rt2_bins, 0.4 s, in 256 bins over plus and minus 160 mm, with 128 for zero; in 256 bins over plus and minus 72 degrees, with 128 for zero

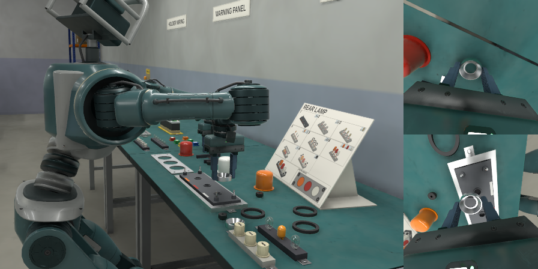R 385 -121 76, 1 0 -100, -100 0 -1, 48. L 588 450 13, 0 0 -100, 98 17 0, 48. Base. Camera -113 -1164 419, 37 91 -19, 93 -37 2

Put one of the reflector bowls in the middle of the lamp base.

0 114 177 114 128 128 128 148 128 128 128 128 128 128 149 128 128 128
